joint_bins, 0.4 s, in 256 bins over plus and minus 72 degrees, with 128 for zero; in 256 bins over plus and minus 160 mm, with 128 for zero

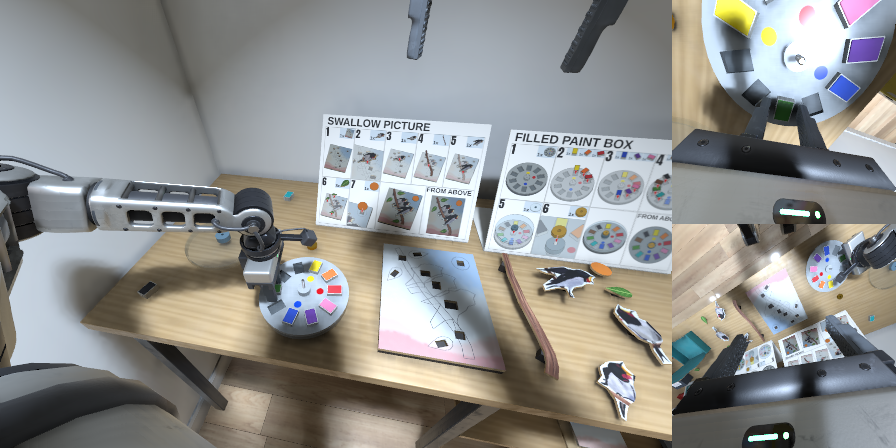R joints 147 -4 -121 60 -26 98 -129, 402 29 475, 0 0 -100, 0 100 0, 110. L joints 64 69 -88 117 -109 74 -15, 352 293 37, 0 0 -100, -91 -41 0, 37. Torso joints 430. Base. Head 25 42. Camera 116 35 510, 67 32 -67, 42 -91 0

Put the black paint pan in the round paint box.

128 128 128 128 128 128 128 255 133 136 133 134 136 135 130 85 128 128 128 128 128 128
